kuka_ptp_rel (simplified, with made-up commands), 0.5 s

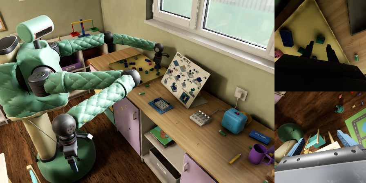R joints 94 13 78 123 81 97 43, 259 -764 958, 0 0 -100, 0 -100 0, 110. L joints 88 30 -93 69 90 -85 11, 976 191 785, 0 0 -100, -47 -88 0, 43. Torso joints 513. Camera 419 -1374 1712, 18 79 -58, 97 -24 -3

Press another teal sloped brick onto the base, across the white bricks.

L: PTP_REL {A1 -0.80, A2 -0.17, A3 -0.01, A4 -0.26, A5 -0.48, A6 0.62, A7 -0.05}
